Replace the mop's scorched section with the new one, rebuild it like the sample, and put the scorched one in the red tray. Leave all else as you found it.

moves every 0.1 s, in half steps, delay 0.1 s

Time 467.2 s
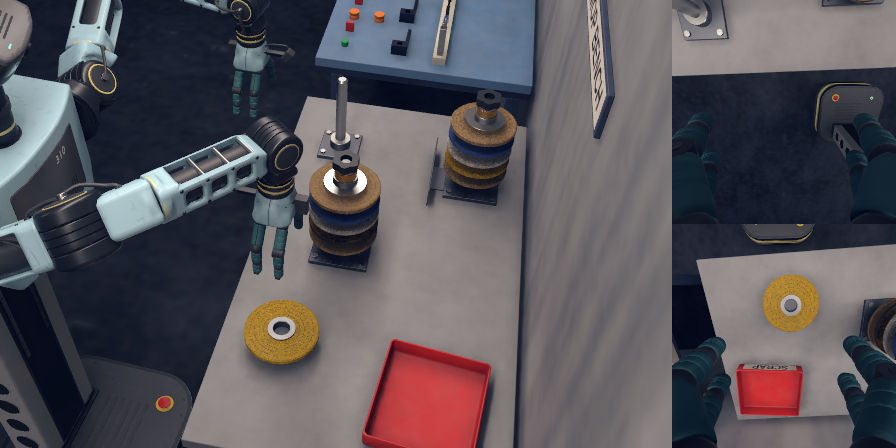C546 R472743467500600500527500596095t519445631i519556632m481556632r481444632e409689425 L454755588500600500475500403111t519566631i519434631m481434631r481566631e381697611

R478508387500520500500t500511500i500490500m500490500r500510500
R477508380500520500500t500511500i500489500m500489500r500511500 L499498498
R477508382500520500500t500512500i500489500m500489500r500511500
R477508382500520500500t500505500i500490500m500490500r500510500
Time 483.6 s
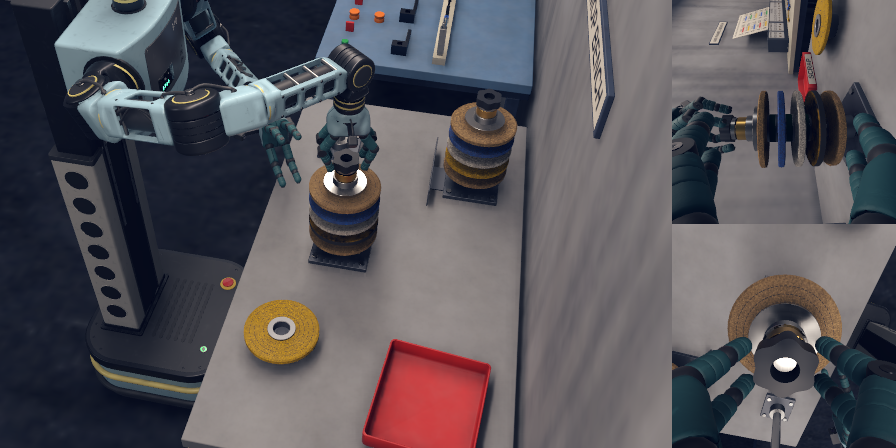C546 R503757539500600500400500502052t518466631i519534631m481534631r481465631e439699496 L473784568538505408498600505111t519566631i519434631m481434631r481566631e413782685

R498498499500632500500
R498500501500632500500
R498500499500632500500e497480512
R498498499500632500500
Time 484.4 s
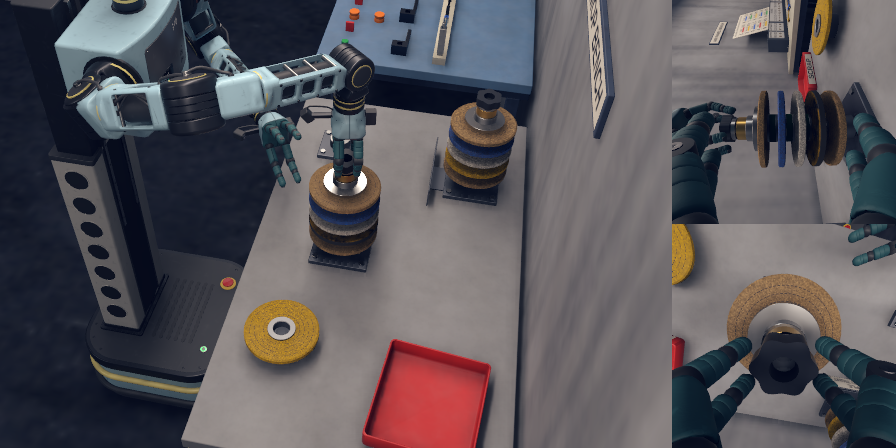C546 R503757539500600500506500600052t518466631i519534631m481534631r481465631e438693499 L473784568538505408498600505111t519566631i519434631m481434631r481566631e412782685

R498498499500586500500
R498498499500544500500
hold
hold
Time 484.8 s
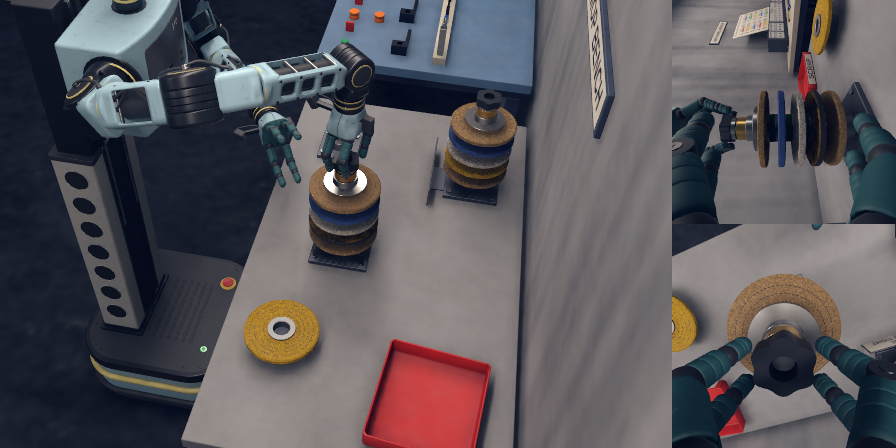C546 R503757539500600500552500585052t518466631i519534631m481534631r481465631e437691501 L473784568538505408498600505111t519566631i519434631m481434631r481566631e412782685

hold
R498500501t500505500i500495500m500495500r500505500
hold
Rt500505500r500505500
R498498499500492500500t500505500i500495500m500495500r500505500
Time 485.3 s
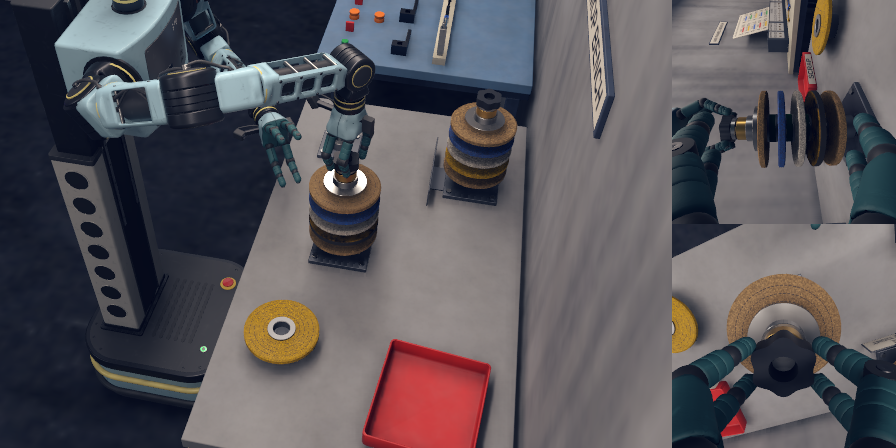C546 R503757539500600500552500585045t518469631i519531631m481531631r481469631e438691501 L473784568538505408498600505111t519566631i519434631m481434631r481566631e412782685

R498498499500454500500t500505499i500493499m500493499r500507499
R498498499500410500500t500517495i500475492m500476493r500524493
R498498501500378500500t500527489i500461482m500462483r500538483e504514493
R498498501500366500500t500525490i500462483m500464484r500535484
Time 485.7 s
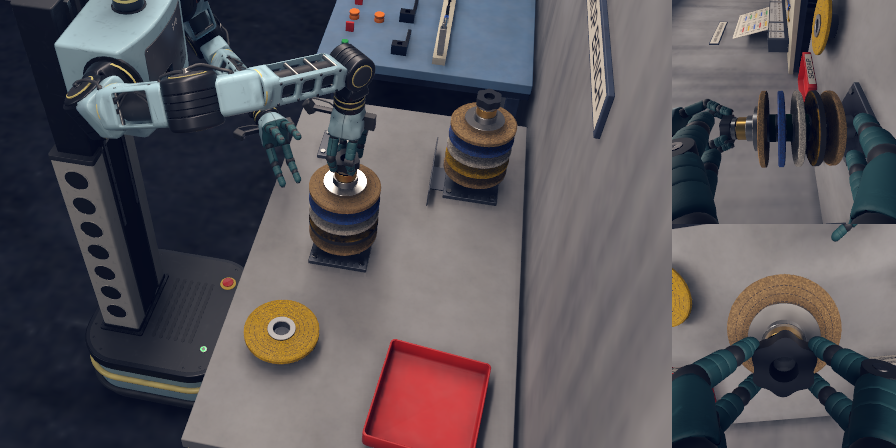C546 R503757539500600500521500598039t519473631i519527631m481527631r481474630e438692500 L473784568538505408498600505111t519566631i519434631m481434631r481566631e412782685

R498498501500364500500t500521493i500468487m500469487r500530488
R498498501500364500500t499517495i500472490m500473490r500525491
R498498499500364500500t499515495i500474491m500476491r500523492
R498498499500364500500t499514496i500476492m500478492r500521493
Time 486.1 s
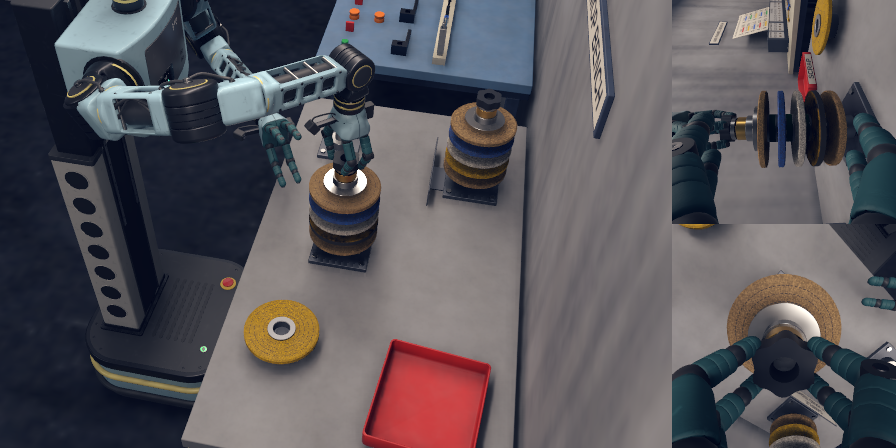C546 R503757539500600500442500582037t519474630i519527631m481526630r481474630e438695498 L473784568538505408498600505111t519566631i519434631m481434631r481566631e413782685

R498498499500366500500t499513497i500478493m500479493r500519494e503512497
R498498499498366499500t499512497m500480494
R498498499499364498500i500479494m500480494r500518495
R498498499501364498500m500481494
